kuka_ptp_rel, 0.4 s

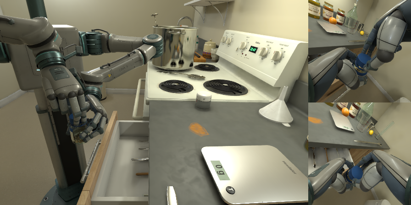R joints 123 33 68 113 56 76 -123, 525 -6 246, 1 3 -100, 99 12 2, 33, tips 14 20 122, 24 69 123, 5 67 122, -8 28 64, -17 31 56. L joints 94 49 69 131 -11 69 -32, 529 -10 195, 43 -77 -47, -87 -50 2, 37, tips 15 -19 122, 24 -70 122, 6 -72 122, -8 -28 64, -17 -31 56. Torso joints 773. Camera 966 -78 489, -73 53 -44, 58 82 3

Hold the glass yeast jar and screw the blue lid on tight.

R: PTP_REL {A1 2.76, A2 -14.08, A3 -2.56, A4 -8.10, A5 -1.72, A6 23.27, A7 22.92}
R: GRIP(18.5)
L: PTP_REL {A1 -0.27, A2 -0.30, A3 -0.11, A4 -0.25, A5 -0.35, A6 0.09, A7 0.15}
L: GRIP(22.7)
SET_torso({t1 2.1})
